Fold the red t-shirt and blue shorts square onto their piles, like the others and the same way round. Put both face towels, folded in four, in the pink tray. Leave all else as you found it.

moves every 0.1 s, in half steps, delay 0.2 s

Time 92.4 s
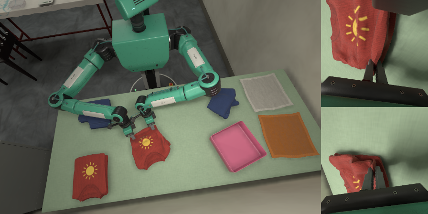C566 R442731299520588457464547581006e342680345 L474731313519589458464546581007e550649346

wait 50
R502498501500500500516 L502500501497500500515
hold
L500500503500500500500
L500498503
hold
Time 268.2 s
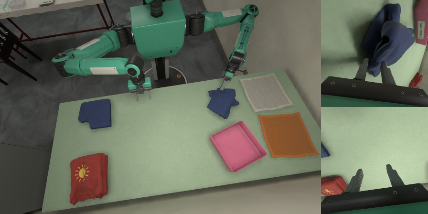C566 R466676341504597475599500514059e373635373 L595728383471577443465436432031e643674500

L496490495500500500490
L495490497500500500490
L495492497500500500496
L495492494
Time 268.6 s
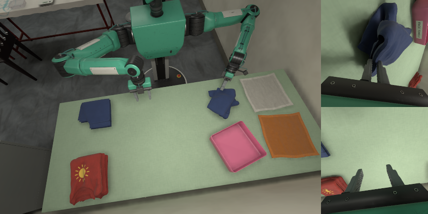C566 R466676341504597475599500514059e373635373 L595727381471577443465436431012e644673498

L496492495
hold
hold
L497498500498500499495
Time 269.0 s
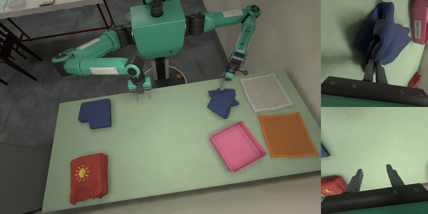C566 R466676341504597475599500514059e373635373 L594726380471577443465436431007e645672497

hold
L499498502
hold
hold
hold
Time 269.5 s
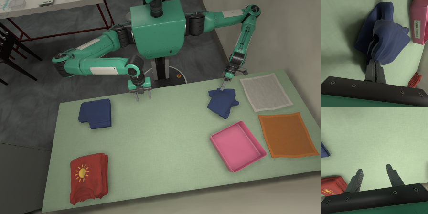C566 R466676341504597475599500514059e373635373 L594726380471577443465436432002e645672496

L495476497505502496500
L490452490507504493500
L484424484511508488500
L482406480514512483500
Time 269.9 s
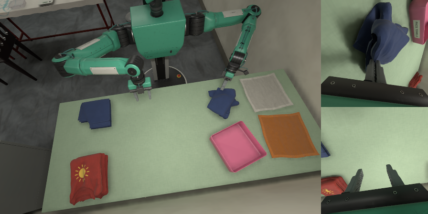C566 R466676341503597475599500514059e373635373 L594723379472578444464438431002e645672496

L483400479517512483500
L482404480517512483500
L483412483514514483500
L483418483511518481500
